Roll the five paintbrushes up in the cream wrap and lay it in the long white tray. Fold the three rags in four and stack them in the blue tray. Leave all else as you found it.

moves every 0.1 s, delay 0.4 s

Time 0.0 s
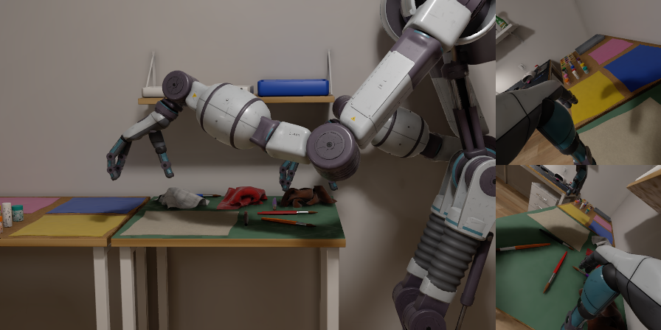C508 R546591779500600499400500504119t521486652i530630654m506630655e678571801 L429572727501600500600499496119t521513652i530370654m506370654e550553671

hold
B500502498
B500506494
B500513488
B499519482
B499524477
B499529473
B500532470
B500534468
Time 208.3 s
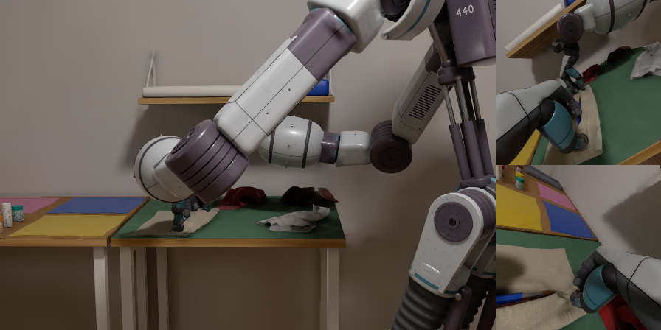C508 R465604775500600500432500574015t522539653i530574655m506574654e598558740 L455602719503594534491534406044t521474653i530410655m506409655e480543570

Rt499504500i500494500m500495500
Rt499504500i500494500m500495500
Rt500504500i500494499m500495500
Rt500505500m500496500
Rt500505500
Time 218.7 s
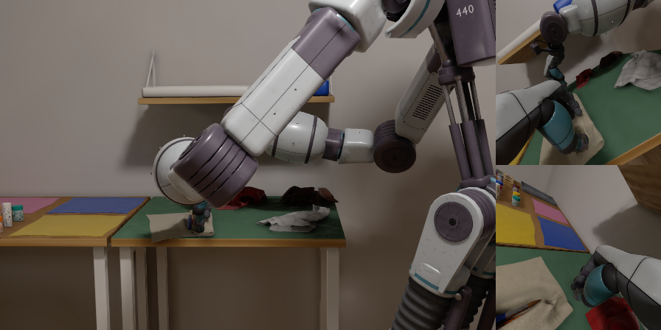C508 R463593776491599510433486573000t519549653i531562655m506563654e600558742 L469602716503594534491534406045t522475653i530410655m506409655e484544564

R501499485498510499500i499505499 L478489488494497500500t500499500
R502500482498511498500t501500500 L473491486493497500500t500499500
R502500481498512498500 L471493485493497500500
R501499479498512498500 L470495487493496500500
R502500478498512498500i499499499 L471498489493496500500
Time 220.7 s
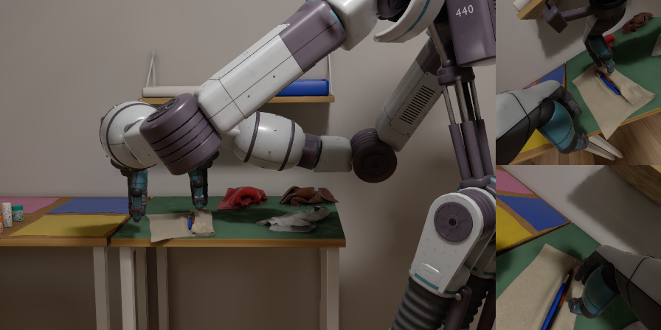C508 R465594740500600500492500600041t521527653i530588655m506588654e581561719 L429593702501600500508500400044t522474653i530410655m506409655e469531571

R502509498e502498507
R501504499e501498505
hold
hold
R500500500
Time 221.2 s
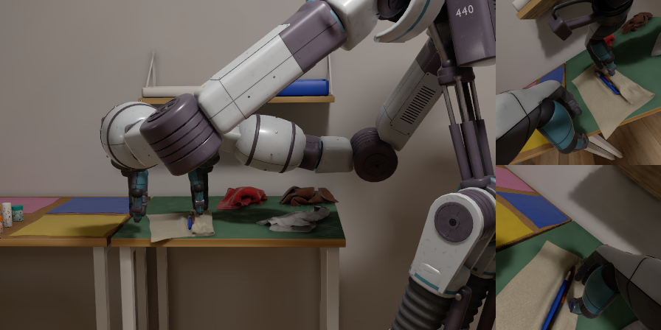C508 R465597739500600500492500600041t521527653i530588655m506588654e582561721 L429594702500600500508500400044t522474653i530410655m506409655e469531571

hold
R500502500
R500502500
R500503500
R500504500
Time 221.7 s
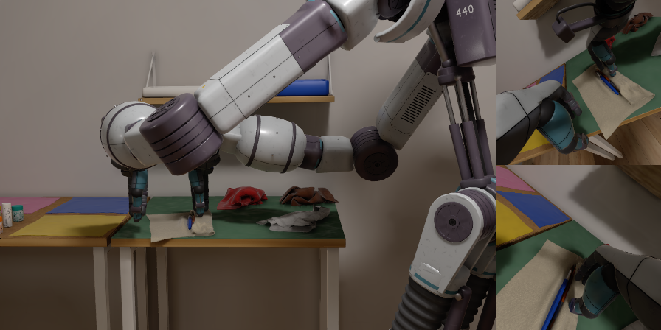C508 R466598739500600500492500600041t521527653i530588655m506588654e582560722 L429593702500600500508500400044t522474653i530410655m506409655e469531571

R500505500
R500505500
R500505500
R500505500
R500503500
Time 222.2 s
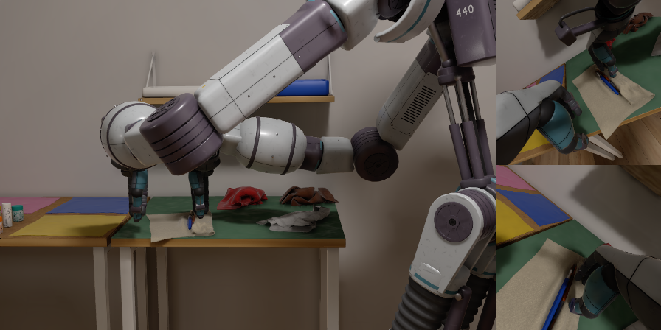C508 R466600739500600500492500600041t521527653i530588655m506588654e582560722 L429593702500600500508500400044t522474653i530410655m506409655e469531571

R500500500
hold
hold
hold
hold
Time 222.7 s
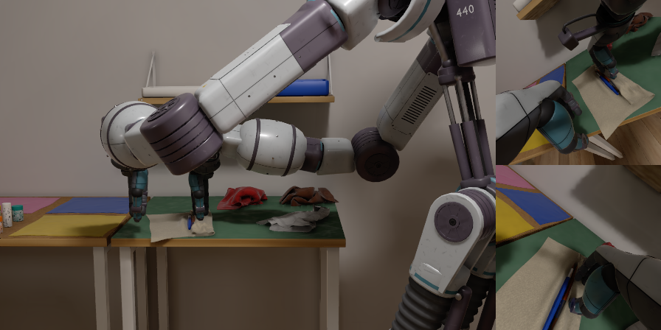C508 R466601739500600500492500600040t521528653i530588655m506588654e583561721 L429593702500600500508500400044t522474653i530410655m506409655e469530571

Rt500501501
hold
R500501501
hold
R501503500
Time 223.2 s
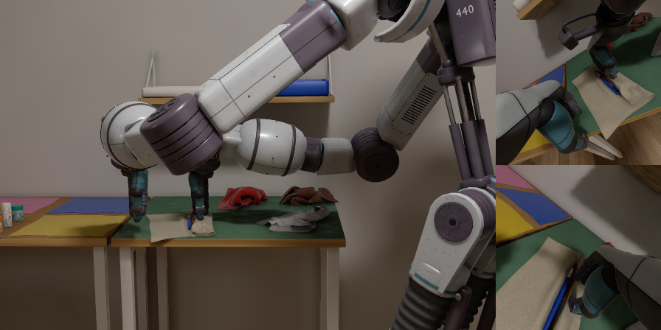C508 R466601739500600500492500600040t521527653i530588655m506588654e583561722 L429593702500600500508500400044t522474653i530410655m506409655e469531571

Rt500500499
hold
hold
R500502501
hold
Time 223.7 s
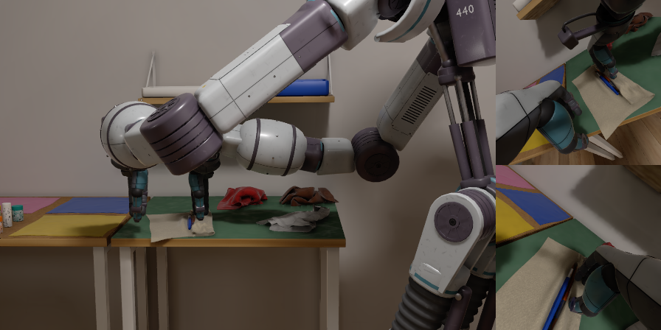C508 R466601739500600500492500600040t521528654i530588655m506588654e583561722 L429593702500600500508500400044t522474653i530410655m506409655e469531571

hold
hold
Rt500503500i500496499m500497500
R500503500t500504500i500494499m500496500
Ri500495500m500496500
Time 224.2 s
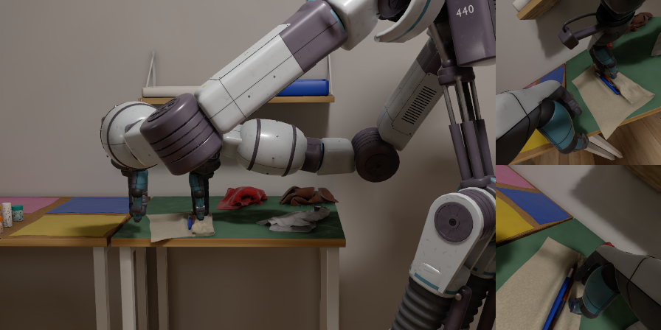C508 R466601739500600500492500600040t521528653i530588655m506588654e583561722 L429594702500600500508500400044t522474653i530410655m506409655e469531571

Rt500504500i500497500m500496500
R500502501t500504500i500497500m500496500
Rt500505500i500495500m500496500
R500503501t500505500m500496500
Rt500505500i500496500m500496500
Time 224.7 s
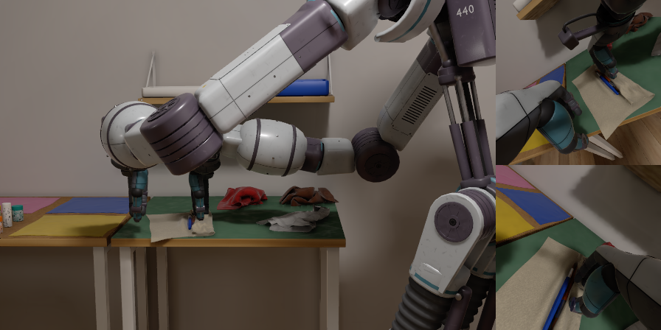C508 R466601739500600500492500600034t521529653i530583654m506584654e583561721 L429593702500600500508500400044t522474653i530410655m506409655e469531571

Rt500505500i500495500m500496500
Rt500506500i500495500m500496500
R500503501t500506500i500495500m500496500
Rt500506500i500495500m500496500
Rt501507499i500495500m500495500
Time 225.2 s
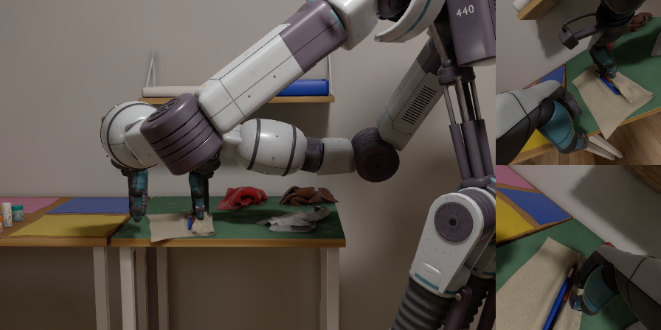C508 R466601739500600500492500600024t521533653i530578654m506578654e583561721 L429593702500600500508500400044t522474653i530410655m506409655e469531571

Rt501507499i500495500m500495500
Rt501506500i500494500m500495500
Rt500504500i500494500m500495500
Rt500504500i500494500m500495500
Rt500506500i500494499m500495500
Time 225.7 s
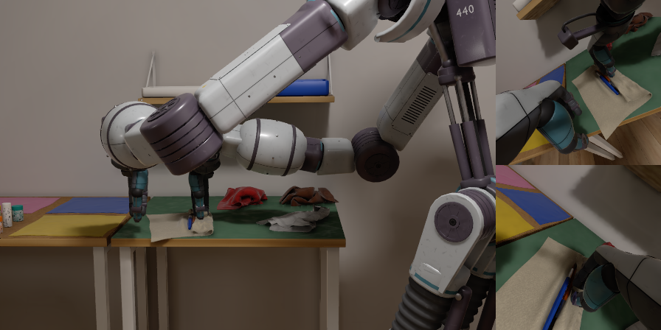C508 R466601739500600500492500600010t521540653i530570655m506572654e583561721 L429593702500600500508500400044t522474653i530410655m506409655e469531571

Rm500495500
R500502501500500499500t500507500m500495500
Rt501507498i500495498m500498499
Rt501514496i499490497m500496498
R501503500t502521493i499486495m501494497
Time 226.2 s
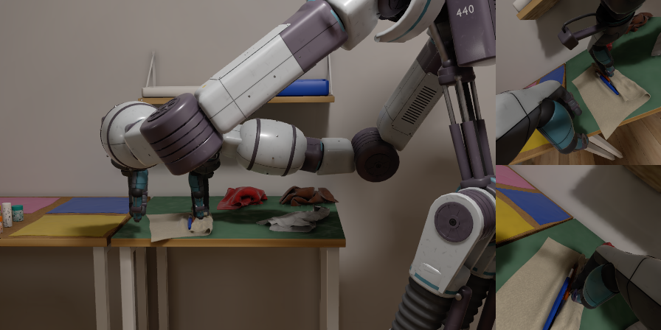C508 R466601739500600500492500600000t521544654i530563655m506565655e583561721 L429593702500600500508500400044t522474653i530410655m506409655e469531571

Rt502523492i499485494m501493497
hold
hold
hold
hold
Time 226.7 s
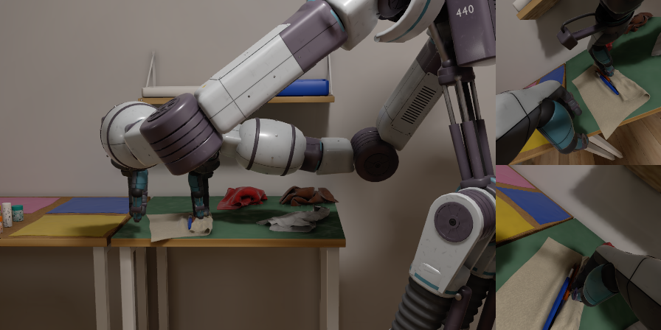C508 R466601739500600499492501600000t521546654i530563655m506561654e582561721 L429593702500600500508500400044t522474653i530410655m506409655e469531571

hold
hold
hold
hold
R500504500
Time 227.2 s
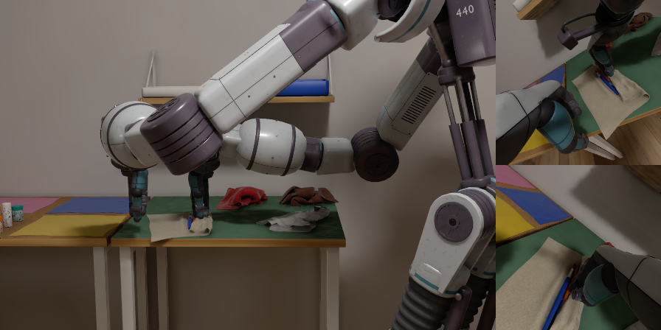C508 R466601739500600500492500600000t521547654i532562655m506561654e582561721 L429593702500600500508500400044t522474653i530410655m506409655e469531571

R500503500
hold
hold
hold
hold
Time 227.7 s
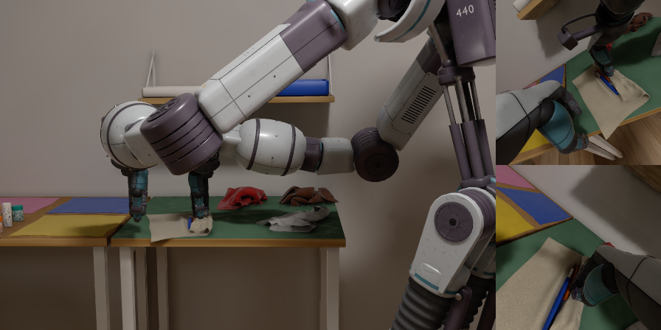C508 R466601739500600500492500600000t521547654i532562655m506561654e582561721 L429593702500600500508500400044t522474653i530410655m506409655e469531571

hold
hold
hold
hold
R501500500
R501497500
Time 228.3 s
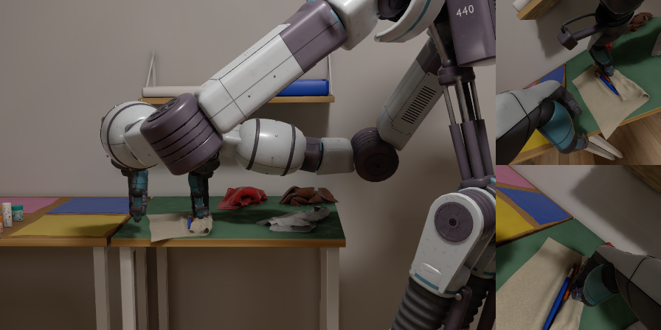C508 R466601739500600500492500600000t521547654i532562655m506561654e582561721 L429593702500600500508500400044t522474653i530410655m506409655e469531571

R502493500
R504490500500501501500
R506489501
R507490501500500500500
R507493501
R506496501
